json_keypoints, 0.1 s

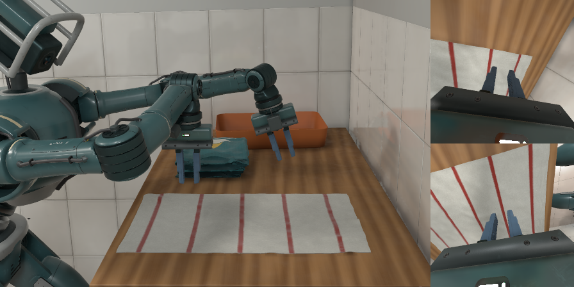R 419 -43 128, 0 0 -100, -100 -1 0, 23. L 645 165 121, 29 0 -96, 96 0 29, 25. Base. Camera 588 -1308 564, -8 96 -27, 100 7 -3
{"right": {"points": [419.5, -43.2, 248.2, 440.8, -42.5, 128.2, 398.2, -42.8, 128.2]}, "left": {"points": [610.6, 163.9, 235.6, 666.9, 164.5, 127.2, 623.9, 164.5, 114.2]}, "base": [0.0, 0.0, 0.000]}

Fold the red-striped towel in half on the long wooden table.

{"right": {"points": [445.3, -66.9, 246.1, 470.0, -66.8, 126.2, 422.4, -66.7, 125.9]}, "left": {"points": [597.1, 163.5, 236.4, 646.1, 164.0, 124.6, 602.3, 164.0, 114.4]}, "base": [-0.1, 0.0, 0.000]}
